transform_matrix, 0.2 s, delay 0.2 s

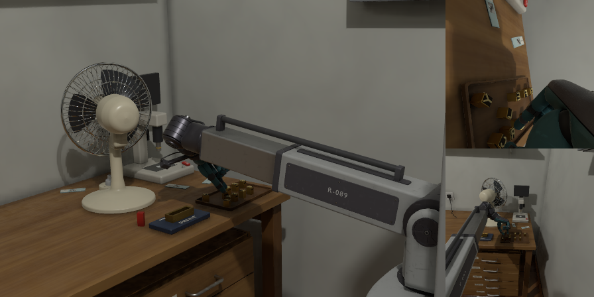R 697 -121 54, -46 -26 -85, 51 -86 -1, 6, tips 15 29 122, 16 64 122, 6 36 86, -9 31 77, -18 32 70. Camera -311 1101 557, 62 -75 -24, -78 -63 -3
matrix: 0.730 0.510 -0.456 0.697 0.437 -0.860 -0.263 -0.121 -0.526 -0.007 -0.850 0.054; gripper: 0.006; thumb: 0.015 0.029 0.122; index: 0.016 0.064 0.122; middle: 0.006 0.036 0.086; ring: -0.009 0.031 0.077; little: -0.018 0.032 0.070

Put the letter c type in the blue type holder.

matrix: 0.728 0.514 -0.453 0.688 0.438 -0.858 -0.268 -0.122 -0.527 -0.003 -0.850 0.034; gripper: 0.007; thumb: 0.014 0.029 0.122; index: 0.016 0.066 0.123; middle: 0.006 0.037 0.087; ring: -0.009 0.031 0.079; little: -0.018 0.032 0.071
